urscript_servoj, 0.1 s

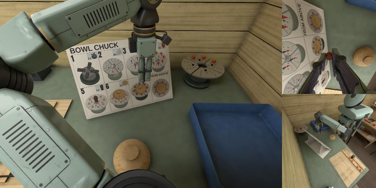R joints -59 117 66 107 56 103 22, 624 -25 1042, -1 0 -100, -98 -18 1, 15. Torso joints 597. Base. Head -2 45. Camera 237 -3 1329, 71 -2 -71, -3 -100 0
servoj([-1.0260, 2.0370, 1.1471, 1.8708, 0.9828, 1.7969, 0.3805])
rq_move(222)
set_torso([0.597])
set_base([0.000, 0.000, 0.0000])
set_head([-0.0345, 0.7846])

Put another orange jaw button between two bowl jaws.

servoj([-0.8320, 2.0429, 1.2220, 1.7706, 1.0266, 1.7765, 0.3126])
rq_move(238)
set_base([0.000, 0.000, -0.0002])
set_head([-0.0367, 0.7859])
